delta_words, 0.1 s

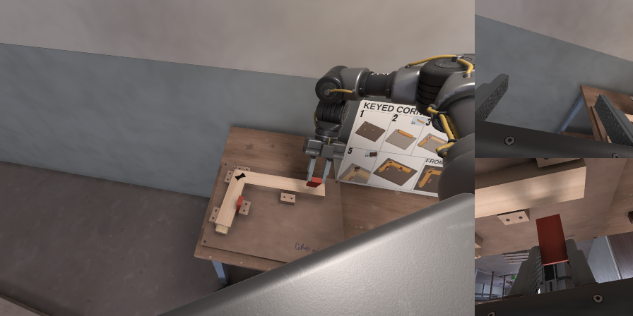R 246 606 362, -13 77 -62, 99 4 -16, 31. L -512 314 204, 30 25 92, 95 -9 -29, 110. Base. Head -20 54. Camera 741, 0 81 59, 100 0 0

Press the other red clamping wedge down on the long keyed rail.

R left 46 down 2 away 2 tipnear 6 cw 1 tipright 1 close 31 L up 1 near 1 tipaway 0 B500500500
